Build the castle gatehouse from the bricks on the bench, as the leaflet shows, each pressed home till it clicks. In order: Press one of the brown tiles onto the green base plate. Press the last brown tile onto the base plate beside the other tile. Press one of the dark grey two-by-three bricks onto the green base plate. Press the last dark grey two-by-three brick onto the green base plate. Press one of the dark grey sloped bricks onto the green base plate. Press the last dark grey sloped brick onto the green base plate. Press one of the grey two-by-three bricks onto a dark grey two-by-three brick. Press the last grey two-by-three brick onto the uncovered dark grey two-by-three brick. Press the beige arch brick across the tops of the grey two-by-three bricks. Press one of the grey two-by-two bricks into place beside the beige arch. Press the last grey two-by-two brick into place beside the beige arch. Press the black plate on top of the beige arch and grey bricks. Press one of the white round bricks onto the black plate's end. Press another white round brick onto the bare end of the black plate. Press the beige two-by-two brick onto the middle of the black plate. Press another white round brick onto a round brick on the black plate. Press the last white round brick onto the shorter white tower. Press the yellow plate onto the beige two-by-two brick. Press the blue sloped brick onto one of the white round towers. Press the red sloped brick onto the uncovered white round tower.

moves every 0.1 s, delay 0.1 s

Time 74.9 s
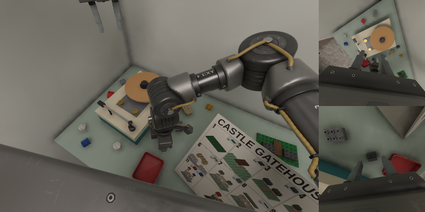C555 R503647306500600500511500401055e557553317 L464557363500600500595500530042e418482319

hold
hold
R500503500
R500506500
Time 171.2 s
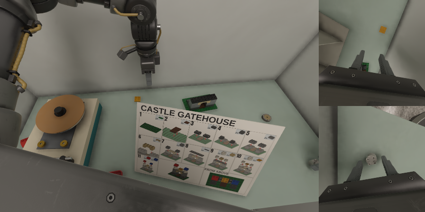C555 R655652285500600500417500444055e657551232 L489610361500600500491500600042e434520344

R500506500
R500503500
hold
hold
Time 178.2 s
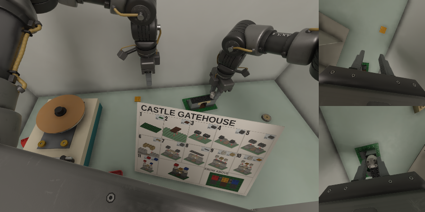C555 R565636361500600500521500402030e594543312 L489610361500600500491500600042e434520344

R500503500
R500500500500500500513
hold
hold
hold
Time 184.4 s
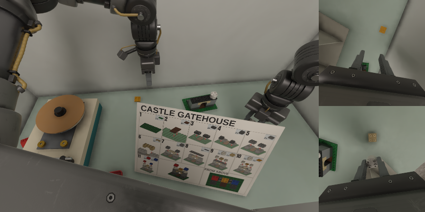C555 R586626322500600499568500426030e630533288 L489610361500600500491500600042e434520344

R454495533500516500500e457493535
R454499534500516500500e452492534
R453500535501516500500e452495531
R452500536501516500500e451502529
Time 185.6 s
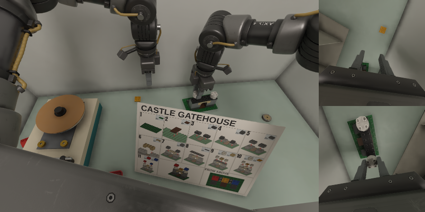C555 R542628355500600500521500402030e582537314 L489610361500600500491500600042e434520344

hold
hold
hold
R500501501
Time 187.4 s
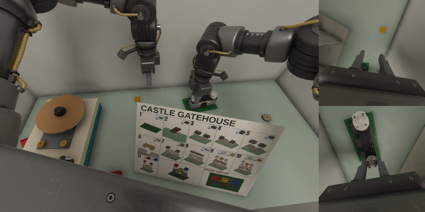C555 R542635356500600500521500402030e581542315 L489610361500600500491500600042e434520344

R500507500
R500509500
R500509500
hold
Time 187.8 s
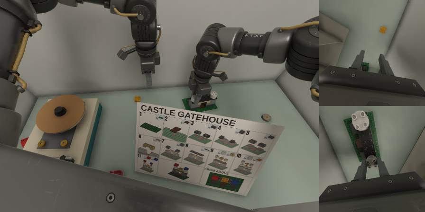C555 R542636356500600500521500402030e581543316 L489610361500600500491500600042e434520344

hold
R500503499
R500500499500500500513
hold
hold
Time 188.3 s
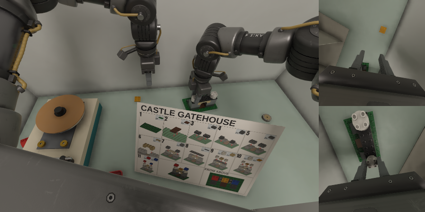C555 R542636355500600500521500402036e581543315 L489610361500600500491500600042e434520344

hold
R500499500
hold
hold
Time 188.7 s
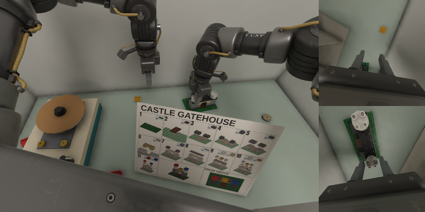C555 R542636355500600500521500402043e581543315 L489609361500600500491500600042e434520344

R500495500
R501488499
R504480498
R510477495500499500504
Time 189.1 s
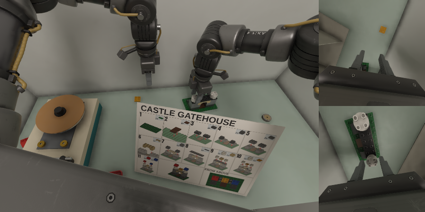C555 R542632355500600500521500402043e582540315 L489610361500600500491500600042e434520344

R522480489500496500500e525481492
R535488483499493500508e537484488
R546494478499492500500e546489484
R550499476500491501504e550493480
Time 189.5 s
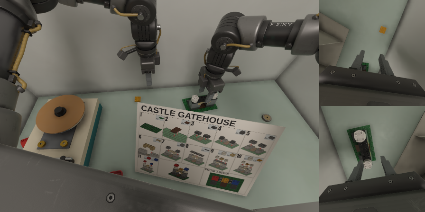C555 R554626349500600500528500404051e595534310 L489610361500600500491500600042e434520344

R551502475500491500500
R550506475500491500500
R548511476500491500500
R547517477499491500500
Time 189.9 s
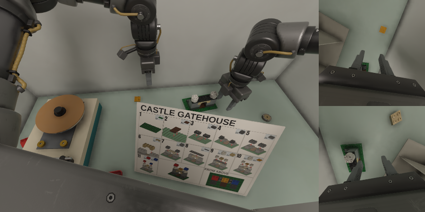C555 R574628340500600501540501408055e614533301 L489609361500600500491500600042e434520344

R547523477499491500500
R546525478500491500500
R545526478500491500500e532513475
R542525479500491500500e528510476
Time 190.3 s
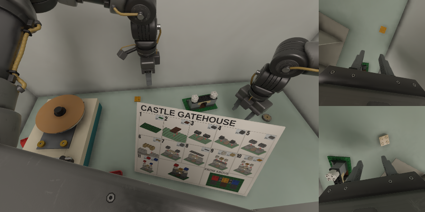C555 R592637331500600500551500414055e627539291 L489609361500600500491500600042e434520344

R532523483500493500500
R522521489500496499500
R511516495500498499500
R504510499
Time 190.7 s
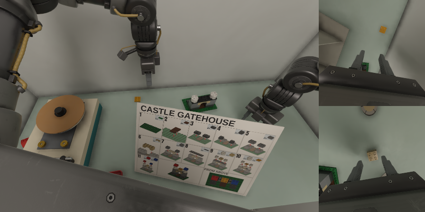C555 R601646326500600500557500418055e633543286 L489610361500600500491500600042e434521344

R500505500
hold
hold
hold
R500502500
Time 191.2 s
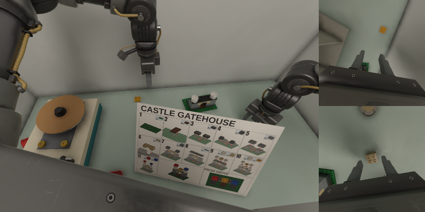C555 R601648326500600500557500418055e633544286 L489610361500600500491500600042e434521344

R500505500
R500510499
R500514499
R500513499
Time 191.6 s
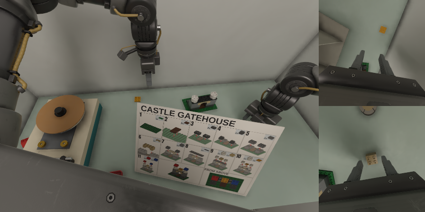C555 R602651325500600500557500418055e633547286 L489610361500600500491500600042e434521344

R500509500
R500504500
hold
hold
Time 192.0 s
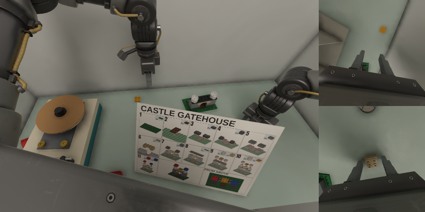C555 R602654325500600500557500418055e632548287 L489610361500600500491500600042e434521344

R500500500500500500460
R500500500500500500460
R500500500500500500460
hold
R500500500500500500460
hold
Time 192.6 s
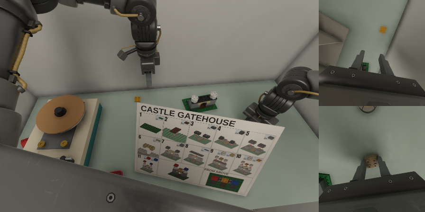C555 R602654325500600500557500418031e632548287 L489610361500600500491500600042e434521344

hold
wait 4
R499494500
R499488500
R498478501
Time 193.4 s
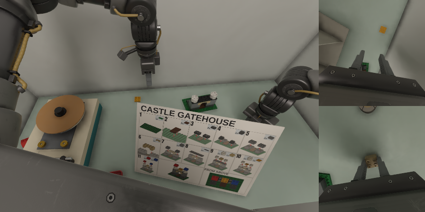C555 R601652325500600500557500418030e633547286 L489610361500600500491500600042e434521344

R494471503500501500500
R485468510500504500500
R474471516500506500500e483481515
R464475524500508500500e472483524
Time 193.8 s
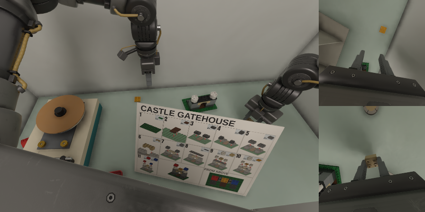C555 R596640329500600500554500416030e630540289 L489610361500600500491500600042e434520344

R457477528499510500500
R454479530499511500500
R453479530500511500500
R454480530500511500500
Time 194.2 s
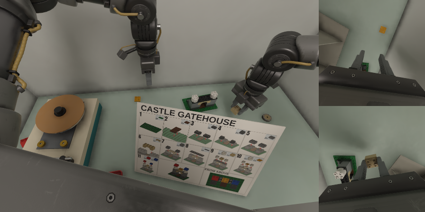C555 R580631340500600499541499409030e616535299 L489609361500600500491500600042e434520344

R454481530501511500500
R454486530501511500500
R454491529500510500500
R461499526500508500500
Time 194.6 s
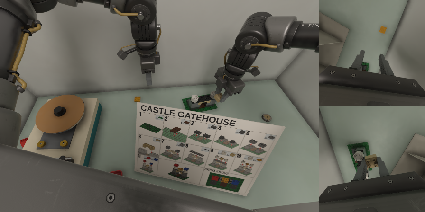C555 R562625352500600500527500404030e598534309 L489609361500600500491500600042e434520344

R470504520500506500500e464505513
R483507511501504500500e479504507
R493506505
R499505501
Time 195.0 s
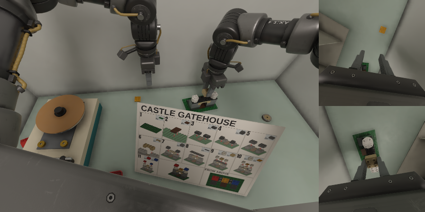C555 R553627358501600500521500402030e588536313 L489610361500600500491500600042e434520344

R501502500500500501500
L500500500
hold
hold
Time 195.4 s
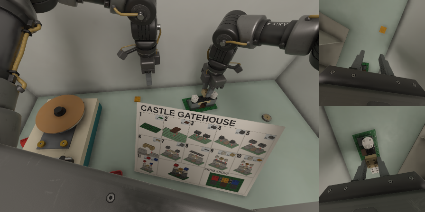C555 R553628358500600500521500402030e589537313 L489609361500600500491500600042e434520344

R500501500
R500503500
R500508500
R500512500
R500514499
